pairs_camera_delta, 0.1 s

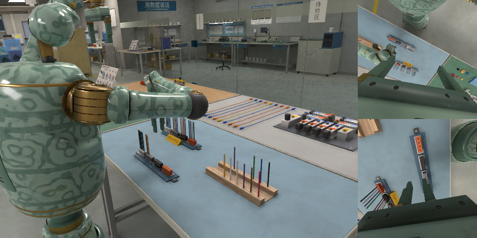R -88 42 1142, 6 94 35, -81 25 -53, 26. L -316 -322 1056, 6 94 34, -75 -18 64, 110. Base. Camera 1405, -6 -94 -34

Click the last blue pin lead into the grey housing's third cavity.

R: position x=+47 y=+6 z=-24 rotation rx=-0.3 ry=+0.0 rz=+0.0 | L: position x=+0 y=+0 z=+0 | base forward=+0 left=+0 turn_left=+0.0
